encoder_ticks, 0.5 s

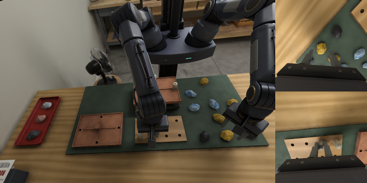R joints 1 64 4 54 -27 65 13, 644 -192 44, 0 0 -100, 0 -100 0, 18. L joints -8 68 2 47 -23 70 -35, 652 113 65, 0 0 -100, -80 -60 0, 55. Torso joints 534. Base. Camera 875 -195 615, -64 -8 -77, 0 99 -11
2056,2780,2096,2659,1744,2783,2196,18,1957,2824,2073,2581,1784,2841,1649,55,534,0,0,2048

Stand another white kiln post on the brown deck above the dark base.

2034,2637,2114,2821,1736,2784,2247,0,1957,2822,2073,2583,1784,2841,1649,55,534,0,0,2048
